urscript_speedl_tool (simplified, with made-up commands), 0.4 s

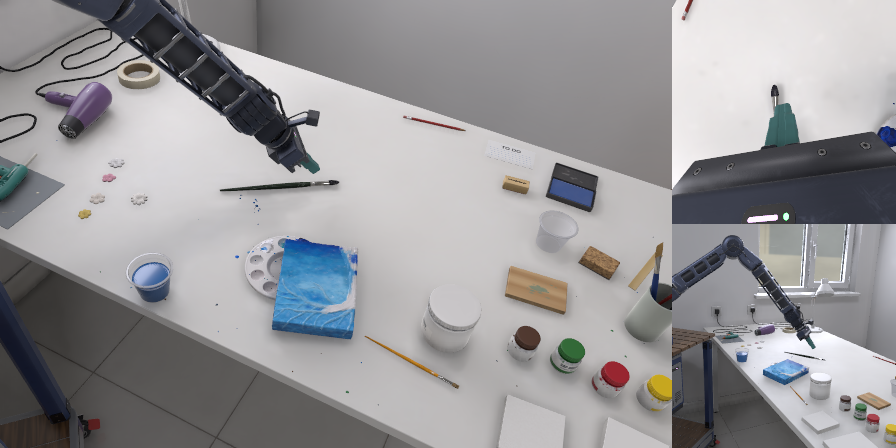R 17 796 949, 57 79 23, 29 7 -95, 0. Camera 1633, 6 71 70, 100 -9 0

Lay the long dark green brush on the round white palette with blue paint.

speedl(in_tool([-0.147, -0.073, -0.052, -0.24, -0.01, 0.10]), a=5)
rq_move(162)
